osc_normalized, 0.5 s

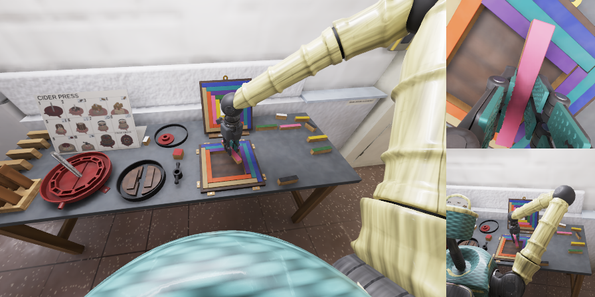R 628 -114 802, -1 -1 -100, 37 -93 1, 21. Base. Camera 129 -11 1347, 68 -9 -73, -13 -99 0

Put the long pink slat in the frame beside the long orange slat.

[-0.170, 0.384, -0.068, 0.001, 0.009, -0.521, 0.77, 0.000, 0.000, 0.000]
